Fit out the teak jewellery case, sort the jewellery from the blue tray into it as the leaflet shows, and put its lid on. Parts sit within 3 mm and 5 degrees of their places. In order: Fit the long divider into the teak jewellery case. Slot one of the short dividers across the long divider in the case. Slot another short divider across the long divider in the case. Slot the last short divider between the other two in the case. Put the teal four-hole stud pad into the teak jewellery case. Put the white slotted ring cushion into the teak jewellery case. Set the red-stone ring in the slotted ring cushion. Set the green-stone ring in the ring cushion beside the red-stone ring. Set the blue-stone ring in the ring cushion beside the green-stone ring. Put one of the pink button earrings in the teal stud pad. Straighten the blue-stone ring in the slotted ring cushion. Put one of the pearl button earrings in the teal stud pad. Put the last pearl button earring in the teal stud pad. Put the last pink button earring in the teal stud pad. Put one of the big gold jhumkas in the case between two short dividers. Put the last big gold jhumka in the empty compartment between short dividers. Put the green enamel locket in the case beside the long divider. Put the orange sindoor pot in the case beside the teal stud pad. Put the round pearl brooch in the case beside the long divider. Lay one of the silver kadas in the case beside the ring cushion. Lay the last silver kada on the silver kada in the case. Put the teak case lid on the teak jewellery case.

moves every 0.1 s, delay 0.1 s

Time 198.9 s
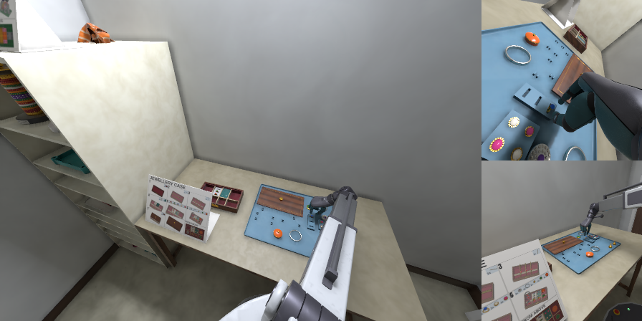C539 R613720390500600500406500535005t515531622i515564623m506536586r491531579l482532570e625662366

R498510499
R499506501
R500503501
hold
hold
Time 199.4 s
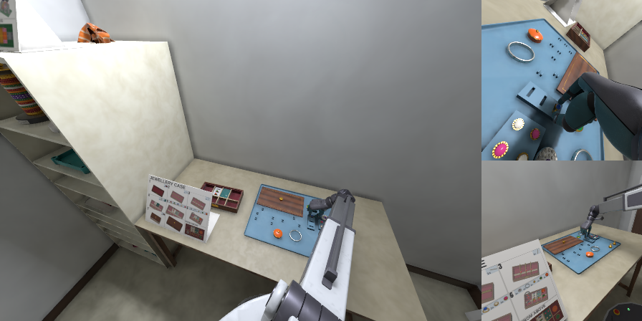C539 R612724390500600500406500535005t515531622i515564623m506536586r491531579l482532570e624666366

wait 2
Rt500504500i500497500
Rt500505500i501495499
Rt500505500
Rt500505500i500496499
Rt500501500i499506501
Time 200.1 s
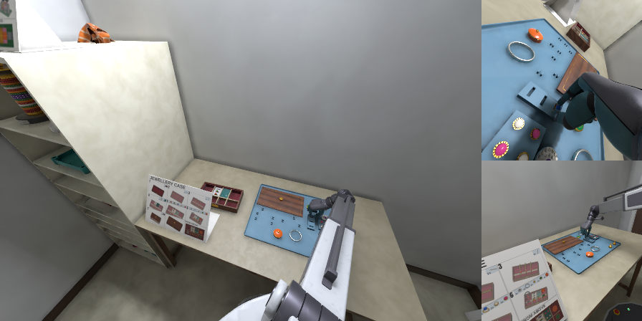C539 R613724389500600500406500535000t515535622i516560622m506536586r491531579l482532570e624666366

Rt500502499i499504501m500499499r500500498l501500499
Rm500499497r500499496l501500498
Rt500503499i500498500m500498496l501500497
Rt500503499r500499496
Rt500502501m500501503r500501502l500501503
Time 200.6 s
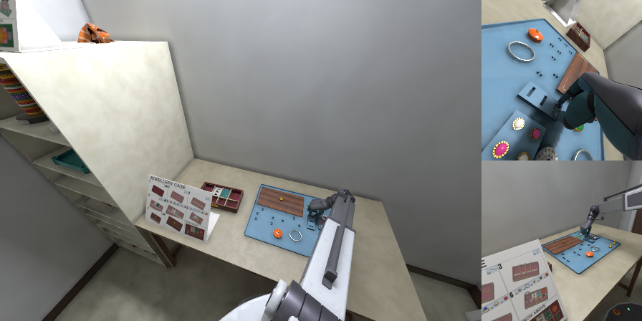C539 R613724389500600500406500535000t515538621i516564622m506535583r492531576l482532567e624666366

Rt500499500
Rt500501499i500497499m500501501r500500501l500500502
R500499501t501503498i501496499m500499498r500499497l501500499
R499496501m500499497r500499496l501499497
R499489501i500498500m500499497r500499496
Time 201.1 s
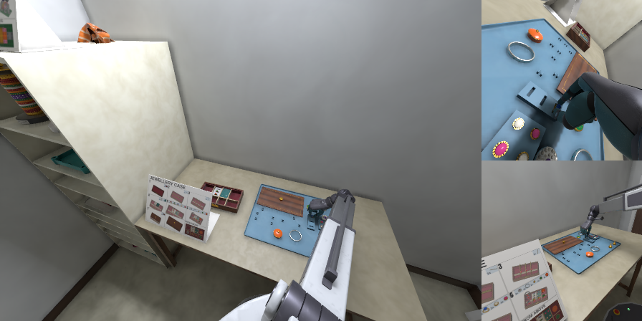C539 R613724390500600500406500535000t515538621i516562622m506535584r492531577l482532569e624665366

R498478501
R493470502t500503500
R478469508r500500498
R464473514
R454485517500499500500
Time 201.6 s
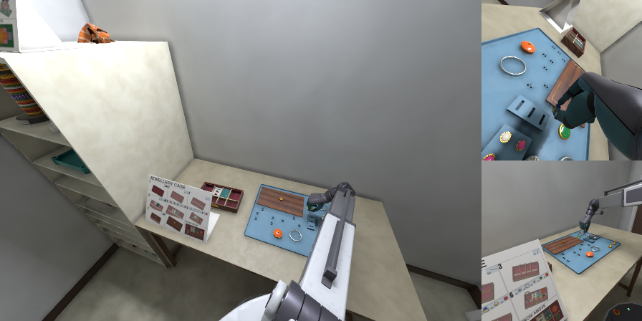C539 R606711392501600500406501535000t515538622i516562622m506535582r492530574l483531566e620655366

R449496519
R447500520
R446500520500499501500
R446501519
R447501520
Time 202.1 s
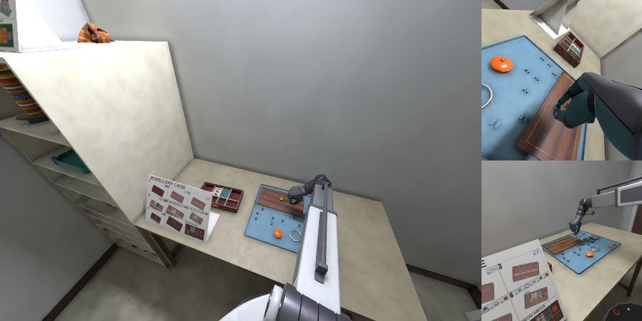C539 R582708401501600500406501533000t515538622i516562622m506535582r492530574l483531566e597651375

R447501520
R447500519501499501500
R448500519
R447500520
R447501520
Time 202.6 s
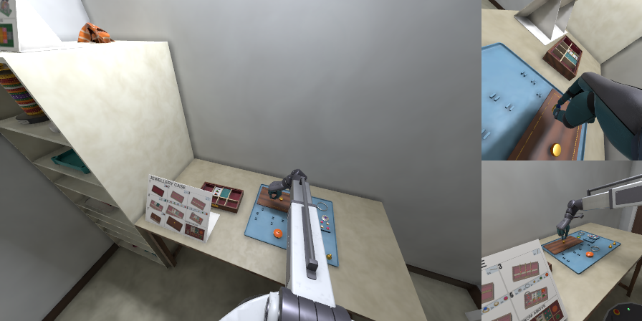C539 R551708413501600500405501532000t515538622i516562622m506535582r492530574l483531566e574651383

R447501520
R447500520500499501500
R447500520
R448501520
R448501520501499501500
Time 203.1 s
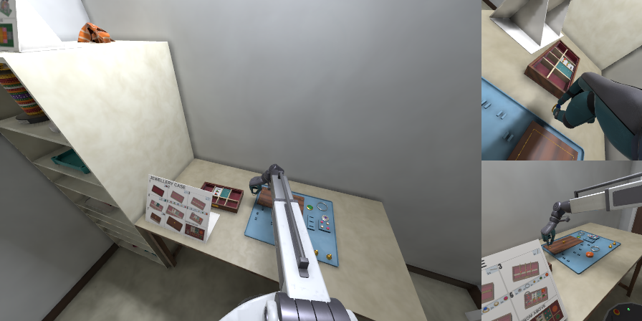C539 R523708423501600499405501531000t515538622i516562622m506535582r492530574l483531566e550652394

R447500520
R447500520
R448500520
R448500520
R448500520501499501500
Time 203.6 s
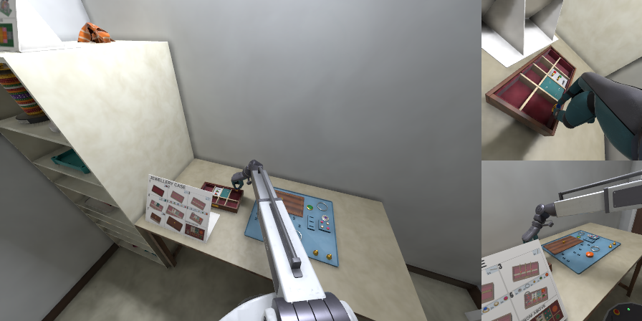C539 R494708434500600500405501530000t515538622i516562622m506535582r492530574l483531566e526652404

R448500520
R448501520
R453506519
R467516514
R481522508
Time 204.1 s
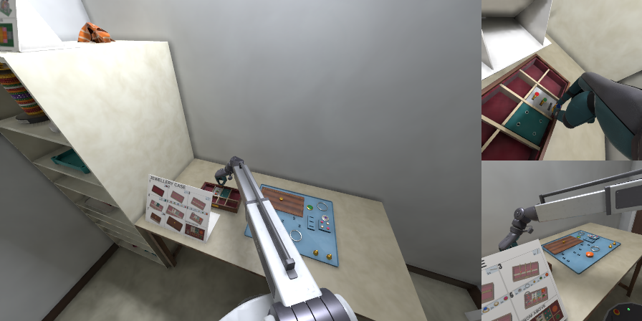C539 R468710444500600500404500529000t515538622i516562622m506535582r492530574l483531566e502653415

R493518504
R499511502
hold
R501501500
hold
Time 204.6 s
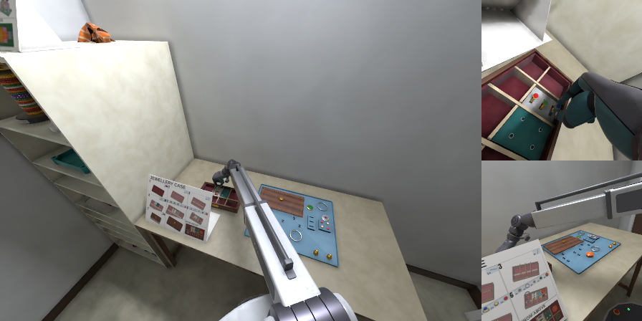C539 R465717445500600501404500529000t515538622i516562622m506535582r492530574l483531566e498660417

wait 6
R501500500
R502500500
hold
hold
Rt500504498m500499499
R500501500501500500500t500505498i501496499m500499498r500500498l501500499
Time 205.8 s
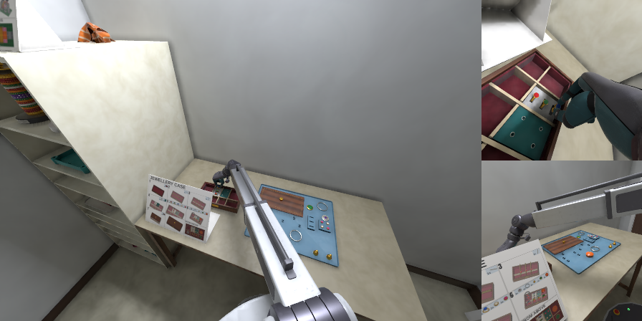C539 R465717445500600501404500529000t515538622i516562622m506535582r492530574l483531566e498660417

R500504500502500500500r500499497l501500498
R500504500i501495499m500499497r500499496
R500503501501500500500
R501503501
R501504500l501500500
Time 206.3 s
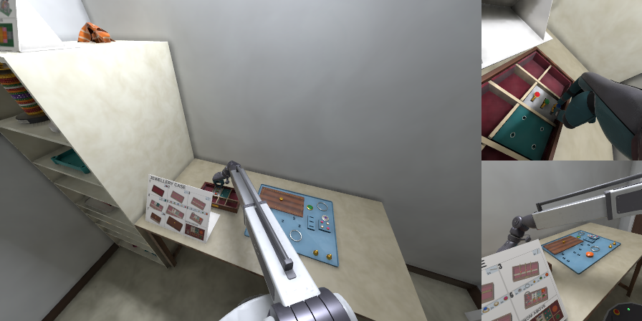C539 R465719445500600503404499529000t515539622i516562622m506534579r492530571l483531564e498662416

R501505500
R501505500
R501504500
R501503500
R500502501
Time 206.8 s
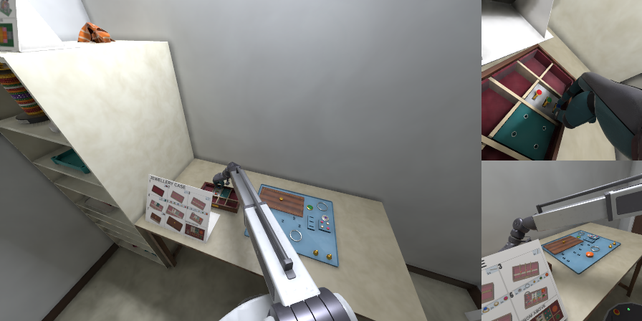C539 R465721445500600503404499529000t515539622i516562622m506534579r492529571l483531563e498664416

R499501501
hold
R501500500
hold
hold
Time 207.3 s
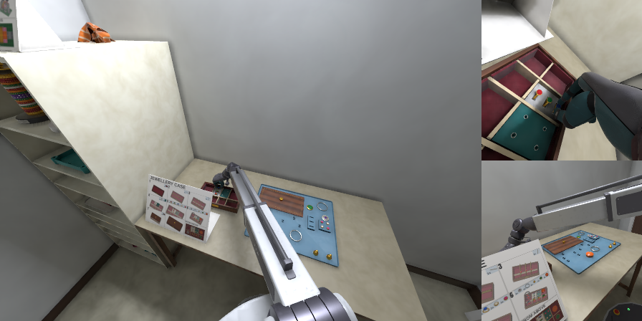C539 R465722445500600503404499529000t515539622i516562622m506534579r492529571l483531563e498664416

Rt501505498i500496499m500500499
Rt500502500i500498500r500500499
Rt500499500i500501500m500500501r500500499l500500499
Rm500500501r499500500l499500500
Rr499500500l500500501
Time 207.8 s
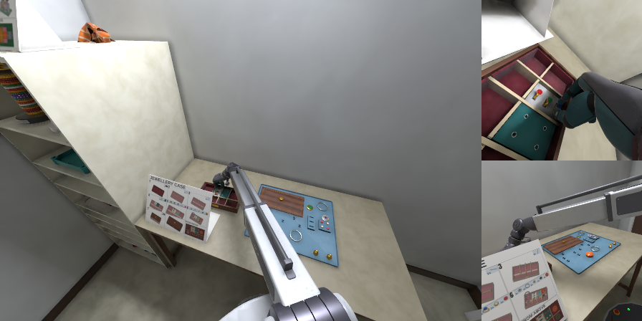C539 R465722445500600503404499529000t515538622i516563622m506534578r492529571l483531563e498664416

Rr500500501l501500501
Rr501500500l501500500
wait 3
Ri500499500
hold
hold
R501497500
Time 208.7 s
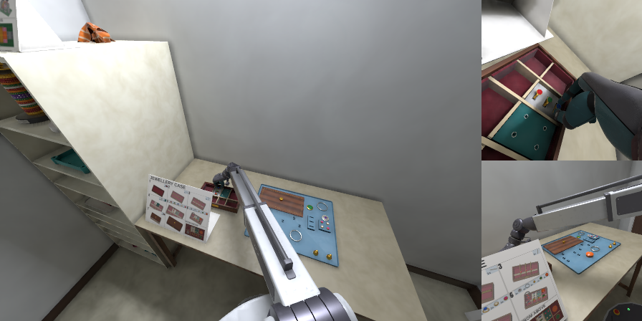C539 R465722445500600503404499529000t515537622i516563622m506534579r493529571l483531563e498664416

R501493500i500499499
R501486500t500501500
R500482500
R500487501i501499500
R501495501t501503499i500504501m500502507r499502506l500502507
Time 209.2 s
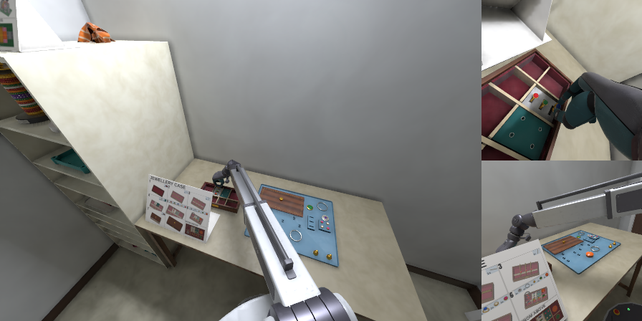C539 R465716445500600503404499529000t515537622i516563622m506534579r493529571l483531563e498660416

Rm500501504r499501503l500501505
Rt500501499i499502500m500500501r499500500l500501502
R500500500t500498499m500499497
Rt499492501i499506500l501500498
Rt499481504i499518501m500500501r500500499l501500500
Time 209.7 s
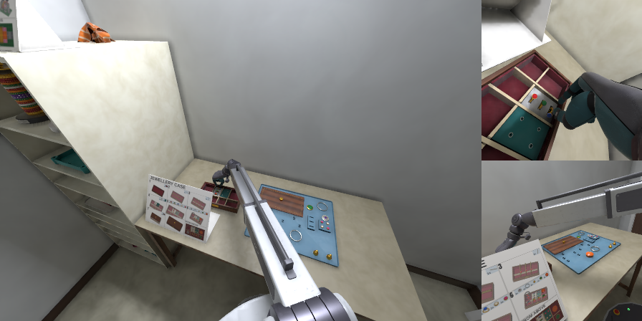C539 R465715445500600503404499529000t515539621i516565622m507534582r492530574l482532566e498659416

Rt500468504i499525500m500501503r500501501l500500502
Rt500460500i500526497m500501504r500501503l500500504
Rt501471498i501518497m500501503
Ri501514496m500502503r500501503l500501502
Rt500492498l500501502
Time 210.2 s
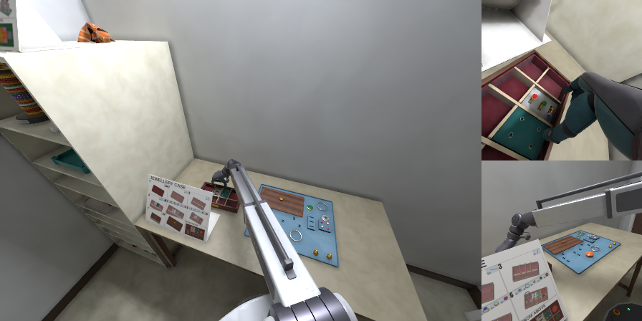C539 R465715445500600503404499529053t515498624i515595621m507535585r492531576l482531568e498659416

Rl500501502
R502500500t500500499i500498501
R508500497500501500500t500505500i500493502
R517500494500502500500t500509500i500490503
R528500489500503500500t500510500i500490502
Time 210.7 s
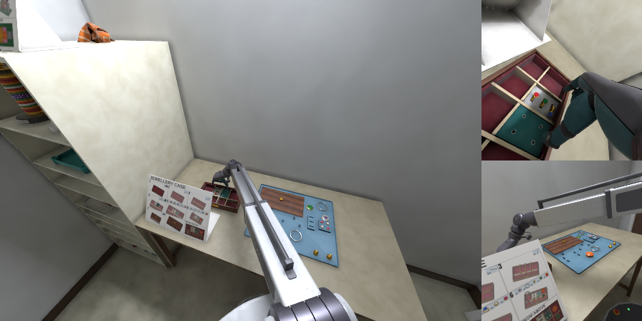C539 R467715444500600503405499530059t515494622i516598620m507537587r492532578l482532570e499659415

R537500485499504500500t500509498i500491497
R544500482499505500500t500510492i500491492
R548500481500506500500t500511487i500491486
R550500480500506500500t500509488i501490487
R551501479499506499500t501509491i501490491
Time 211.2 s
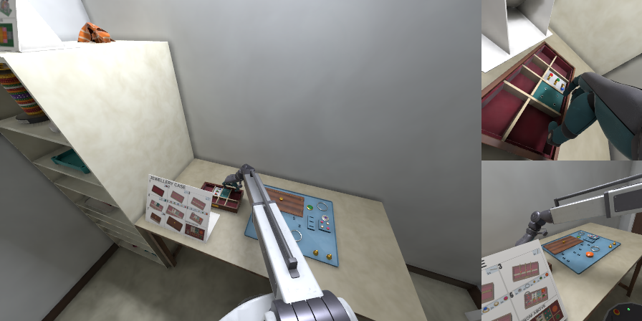C539 R489715435500600503408498539034t516511613i516583612m507537587r492532578l482532570e516659404

R551501479499506499500t501509494i501490496
R551501480499506500500t501510496i501491499
R550501480499506500500t501511497i501491499
R550501480499506499500t501511499i501495500
R550501480499506499500t501503499i501495499
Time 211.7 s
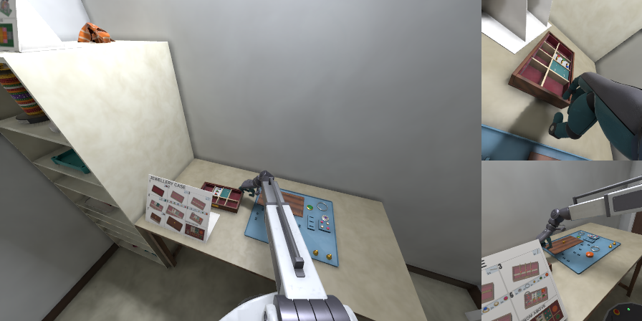C539 R515716423500600502413498549012t517525604i517568605m507537587r492532578l482532570e538658389

R550501480499506499500t500501500
R550501480499506499500
R551501480499506499500t500502500i500499500
R550501480499505499500t500500499i500499500
R550501480499506499500t500501499i500497499m500498497r500499497l501500498
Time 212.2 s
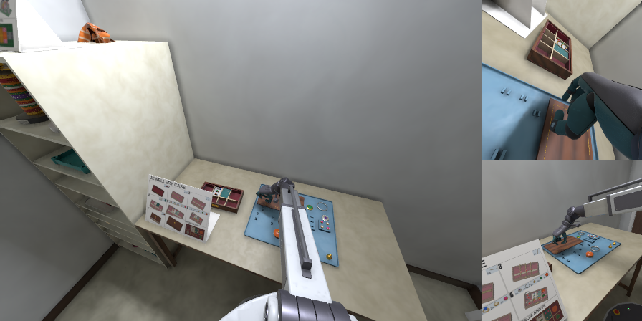C539 R540716413500600502418499558007t517528604i518565605m507537587r492532578l482532570e559658376

R550501480499506500500t500502500i499500500m500499500r500499500l500500501
R550501480499506500500t500502500i500498499m500499500r500499499l501500500
R550501480499506499500i500501501m500501502r500500501l500500502
R550501481499506499500t500501500
R551501481499506499500
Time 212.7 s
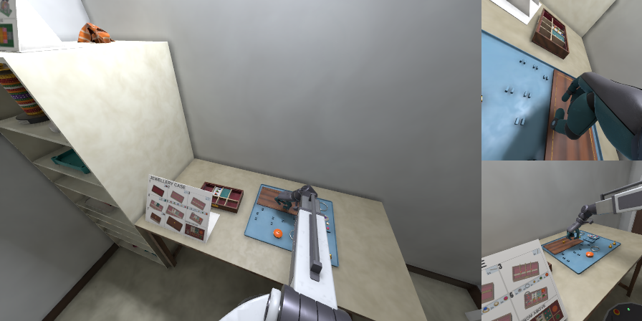C539 R569716400500600501426499567004t517531603i518563605m507536586r492531578l482532570e580658363

R551501480499506499500
R550501480499506499500
R550501480499505500500
R550501481499505500500
R550500481499506499500
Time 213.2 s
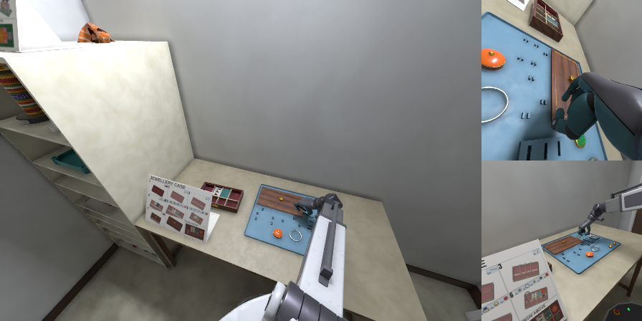C539 R596716388500600501434499575004t517531604i518564605m507536587r492531579l482532571e601658352

R550500481499506499500
R550501480499506499500
R550502480499506499500
R548503481499506499500
R539510485499505500500
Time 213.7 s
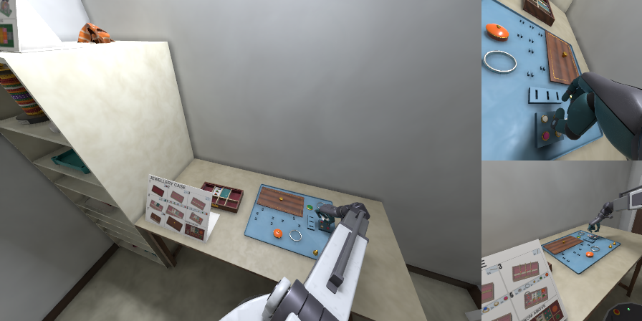C539 R622717377500600500443500582004t517531604i518564605m507536587r492531579l482532571e621659341

R527516490499503500500
R516514495499502499500
R508509498
R502504500
hold
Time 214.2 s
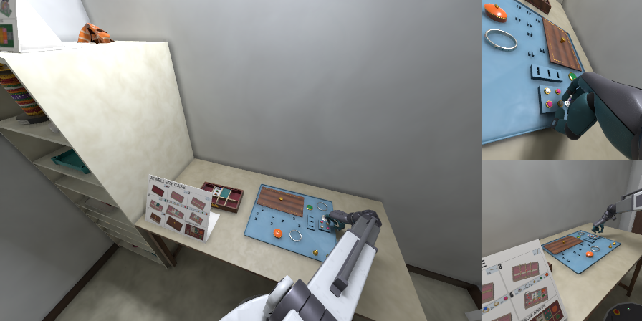C539 R633723372500600499447501585004t517531604i518564605m507536587r492531579l482532571e632664337

hold
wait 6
R499500501
R498500501
hold
hold
